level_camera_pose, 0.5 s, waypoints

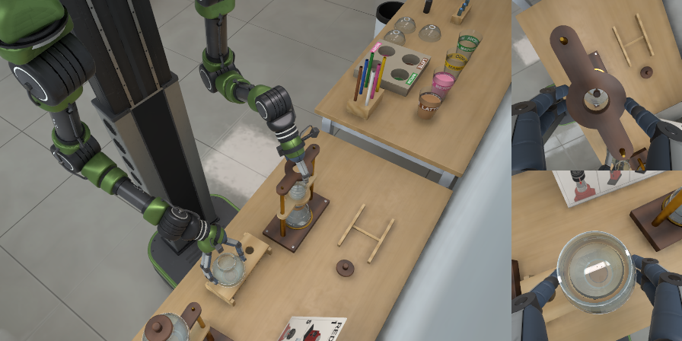R -160 1185 507, 35 82 -46, -79 0 -61, 92, tips 0 -54 146, 12 54 147, -12 56 147. L 64 980 728, 18 98 8, 38 1 -92, 75, tips 0 46 145, 12 -46 146, -12 -46 146. Base. Camera 1286, -5 80 59, 100 6 0
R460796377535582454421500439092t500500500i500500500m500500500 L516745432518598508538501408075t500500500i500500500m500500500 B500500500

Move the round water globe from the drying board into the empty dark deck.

R460790377535582454421500439077t500528498i500478499m500475500 L516745432518598508538501407078t500502500i500498500m500498500
